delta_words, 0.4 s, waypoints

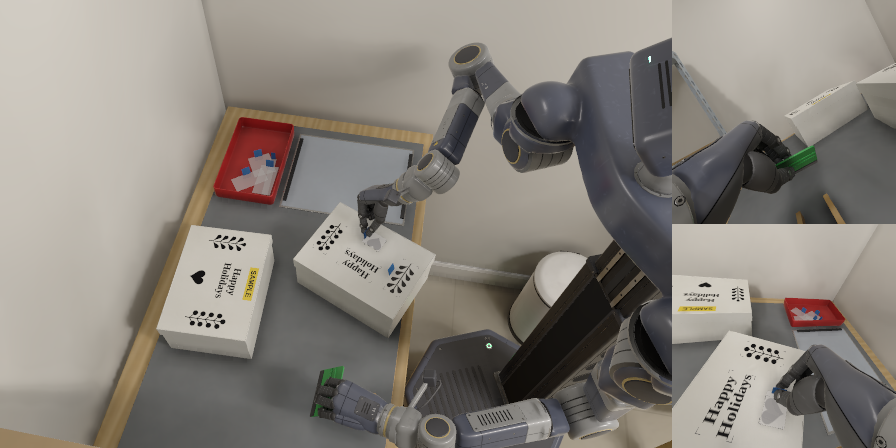R 76 1058 676, -17 92 -35, -74 12 66, 0, tips 15 40 125, 17 51 126, 6 43 70, -9 40 62, -21 39 56. L -5 1114 329, -53 77 35, 75 62 -23, 1, tips 15 -38 124, 22 -53 125, 4 -54 125, -12 -54 120, -27 -53 109. Base. Camera 1209, 1 84 55, 100 -1 0

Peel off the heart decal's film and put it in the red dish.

R right 4 up 22 near 2 tipaway 3 tipleft 6t500506498i501495498m500500500r500500500l500501499 L up 1 close 1t501485494i498510496m500503499r500502499l500501501 B500500500
